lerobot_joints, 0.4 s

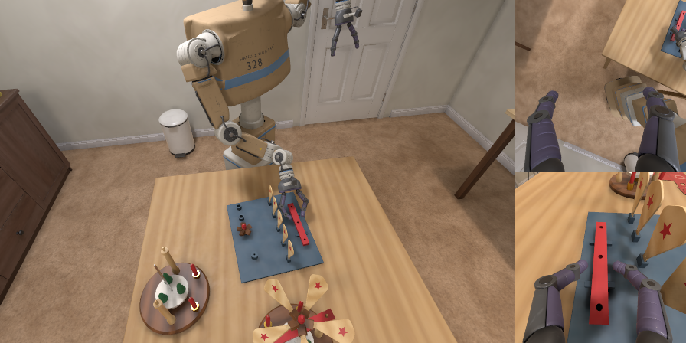R joints 24 6 -68 54 57 -53 140, 488 -268 41, 67 -46 -57, -57 -82 0, 37, tips 0 -27 146, 0 27 147. L joints 6 136 26 144 -46 30 -109, 290 303 459, 33 -11 -94, -23 -97 3, 126, tips 0 75 146, 0 -74 147. Torso joints 600. Base. Camera 811 -807 920, -49 50 -71, 74 67 -3
{"right_j1.pos": 23.9, "right_j2.pos": 5.7, "right_j3.pos": -68.2, "right_j4.pos": 53.8, "right_j5.pos": 57.3, "right_j6.pos": -53.1, "right_j7.pos": 140.3, "right_grip.pos": 30, "right_thumb_x.pos": 0.0, "right_thumb_y.pos": -27.3, "right_thumb_z.pos": 145.7, "right_index_x.pos": 0.0, "right_index_y.pos": 26.7, "right_index_z.pos": 146.7, "left_j1.pos": 6.3, "left_j2.pos": 136.5, "left_j3.pos": 25.7, "left_j4.pos": 143.6, "left_j5.pos": -46.5, "left_j6.pos": 29.7, "left_j7.pos": -108.7, "left_grip.pos": 100, "left_thumb_x.pos": 0.0, "left_thumb_y.pos": 74.6, "left_thumb_z.pos": 146.0, "left_index_x.pos": 0.0, "left_index_y.pos": -74.1, "left_index_z.pos": 146.5, "t1.pos": 600.0, "forward.pos": 0.0, "left.pos": 0.0, "turn_left.pos": 0.0}

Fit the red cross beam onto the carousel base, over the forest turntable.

{"right_j1.pos": 24.2, "right_j2.pos": 5.1, "right_j3.pos": -66.8, "right_j4.pos": 50.9, "right_j5.pos": 54.6, "right_j6.pos": -51.1, "right_j7.pos": 142.3, "right_grip.pos": 30, "right_thumb_x.pos": 0.0, "right_thumb_y.pos": -27.4, "right_thumb_z.pos": 145.7, "right_index_x.pos": 0.0, "right_index_y.pos": 26.8, "right_index_z.pos": 146.7, "left_j1.pos": 6.2, "left_j2.pos": 136.5, "left_j3.pos": 25.7, "left_j4.pos": 143.6, "left_j5.pos": -46.5, "left_j6.pos": 29.7, "left_j7.pos": -108.8, "left_grip.pos": 100, "left_thumb_x.pos": 0.0, "left_thumb_y.pos": 74.6, "left_thumb_z.pos": 146.0, "left_index_x.pos": 0.0, "left_index_y.pos": -74.1, "left_index_z.pos": 146.5, "t1.pos": 600.1, "forward.pos": 0.0, "left.pos": 0.0, "turn_left.pos": 0.0}
